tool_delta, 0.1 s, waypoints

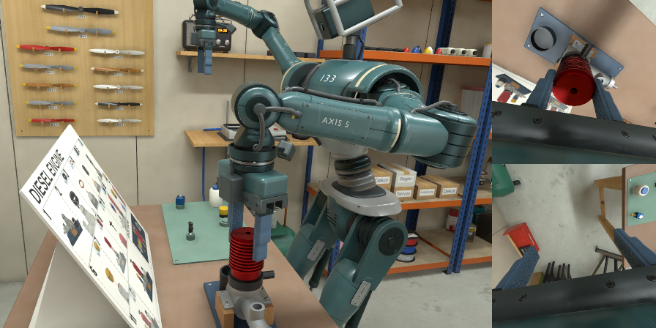R -134 35 1284, 0 100 0, 29 0 -96, 110. L 15 266 532, 0 100 2, 59 1 -81, 52. Base. Camera 403, 1 26 97, 100 -5 0

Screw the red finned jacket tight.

R500500500 L499501499502498556496 B500499500
